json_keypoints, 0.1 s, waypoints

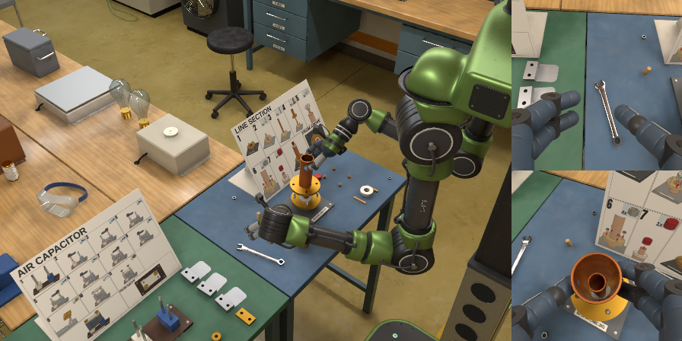R 528 8 1093, 56 32 -77, 50 -87 0, 35, tips 0 -26 144, 12 26 146, -12 25 146. L 472 320 1083, 64 -6 -77, -9 -100 0, 34, tips 0 27 145, 12 -25 147, -12 -25 146. Base. Camera -233 1057 2200, 52 -54 -66, -74 -67 -4
{"right": {"points": [460.8, -29.9, 1185.5, 514.1, 32.2, 1093.4, 541.4, -15.6, 1093.5], "thumb": [0.0, -26.4, 144.3], "index": [11.5, 26.2, 146.5], "middle": [-11.5, 25.2, 146.4]}, "left": {"points": [395.5, 327.0, 1175.1, 469.9, 293.3, 1083.2, 474.6, 347.3, 1083.2], "thumb": [0.0, 26.5, 145.2], "index": [11.5, -24.5, 146.7], "middle": [-11.5, -25.2, 146.5]}, "base": [0.0, 0.0, 0.000]}

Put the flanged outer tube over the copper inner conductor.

{"right": {"points": [459.1, -30.1, 1157.1, 516.3, 25.8, 1065.4, 536.5, -9.6, 1065.5], "thumb": [0.0, -2.3, 135.3], "index": [11.5, 4.4, 138.6], "middle": [-11.5, 5.1, 140.0]}, "left": {"points": [395.4, 326.1, 1175.1, 469.7, 291.8, 1083.1, 474.2, 347.4, 1082.9], "thumb": [0.0, 27.1, 144.8], "index": [11.5, -25.2, 146.0], "middle": [-11.5, -25.1, 146.5]}, "base": [0.1, -0.5, 0.000]}
